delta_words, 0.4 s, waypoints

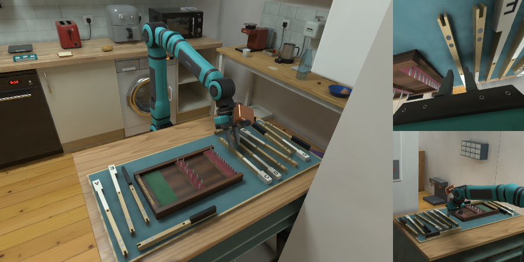R 178 575 787, 27 85 -44, 86 0 51, 24. Camera 1520, 2 55 83, 100 -4 0

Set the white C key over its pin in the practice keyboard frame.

R right 2 down 22 tipaway 0
